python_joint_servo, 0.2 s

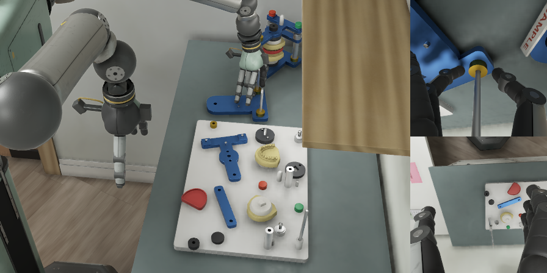R joints 131 37 -104 139 -72 30 103, 351 -133 379, 0 0 -100, 0 100 0, 126, tips 0 -75 145, 23 74 147, 0 74 147, -23 74 147. L joints 70 46 -97 37 -54 15 -33, 626 525 37, 19 -11 -98, 49 87 0, 39, tips 0 29 145, 23 -92 138, 0 -28 147, -23 -96 134. Torso joints 895. Base. Camera 585 -939 1223, -6 72 -70, 100 9 0
right.servo_j([2.293, 0.640, -1.822, 2.422, -1.255, 0.518, 1.793])
right.gripper.move(0.126)
right.move_thumb(0.000, -0.075, 0.145)
right.move_index(0.023, 0.074, 0.147)
right.move_middle(0.000, 0.074, 0.147)
right.move_ring(-0.023, 0.074, 0.147)
left.servo_j([1.216, 0.798, -1.698, 0.650, -0.951, 0.267, -0.579])
left.gripper.move(0.039)
left.move_thumb(0.000, 0.029, 0.145)
left.move_index(0.023, -0.092, 0.138)
left.move_middle(0.000, -0.028, 0.147)
left.move_ring(-0.023, -0.096, 0.134)
torso.move(0.895)
base.move(0.000, 0.000, 0.000)

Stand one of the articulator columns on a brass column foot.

left.servo_j([1.224, 0.812, -1.692, 0.673, -0.961, 0.256, -0.575])
left.gripper.move(0.040)
left.move_thumb(0.000, 0.030, 0.145)
left.move_index(0.023, -0.102, 0.130)
left.move_ring(-0.023, -0.101, 0.130)
